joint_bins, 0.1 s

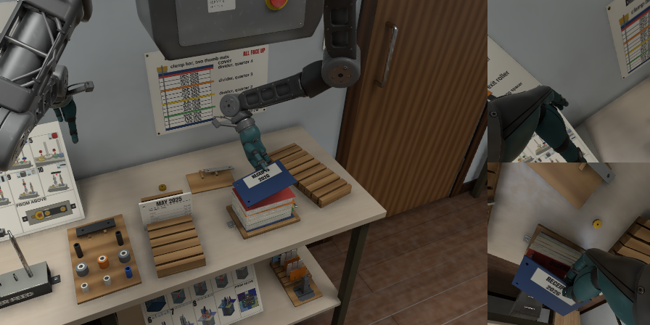R joints 3 22 -55 79 43 -105 52, 93 -141 139, -99 -4 -9, 10 -25 -96, 0, tips 15 41 124, 23 53 126, 7 54 125, -10 42 56. L joints -54 35 13 134 18 -45 22, 284 348 295, 0 0 -100, -100 0 0, 96, tips 15 12 123, 21 -106 124, 4 -106 125, -13 -107 122. Torso joints 681. Base. Camera -777 295 915, 73 -31 -61, -39 -92 0

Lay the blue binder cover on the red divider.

129 126 127 124 127 128 128 0 128 128 128 128 128 128 128 128 128 128 128 128 128 128 128 128 128 128 128 255 128 128 128 128 128 128 128 128 128 128 128 128 128 128 128 128
